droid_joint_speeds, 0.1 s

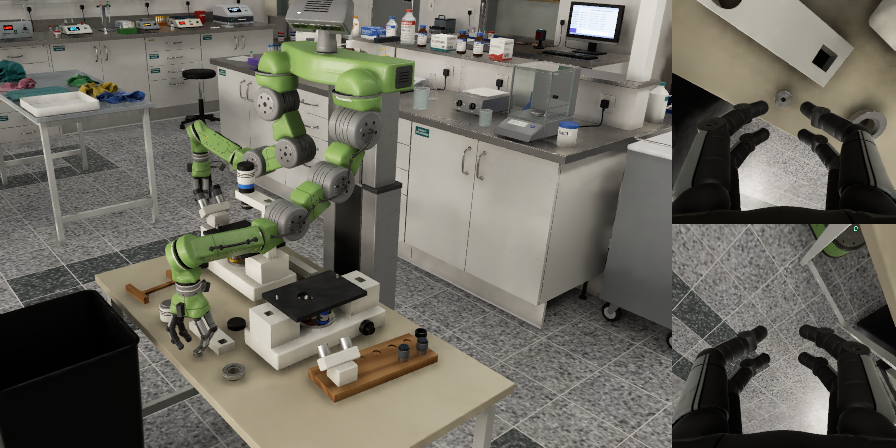R joints 75 -27 82 51 130 134 1, 179 -568 98, 0 0 -100, 58 81 0, 35, tips 18 -26 146, 18 25 147, -18 25 147, -18 -26 147. L joints 4 33 21 43 140 118 77, 633 234 51, 0 0 -100, -52 86 0, 35, tips 18 25 147, 18 -25 147, -18 -25 147, -18 25 147. Torso joints 655. Base. Camera 1225 1540 976, -58 -72 -39, -78 62 2

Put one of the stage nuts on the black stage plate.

[0.00, 0.00, 0.00, 0.00, 0.00, 0.00, 0.00, 0.72, 0.000, 0.000, 0.000, 0.000, 0.000, 0.000, 0.000, 0.000, 0.000, 0.000, 0.000, 0.000, 0.00, 0.15, -0.32, -0.13, 0.23, -0.44, 0.23, 0.72, 0.000, 0.000, 0.000, 0.000, 0.000, 0.000, 0.000, 0.000, 0.000, 0.000, 0.000, 0.000, 0.000, 0.000, 0.000, 0.00]
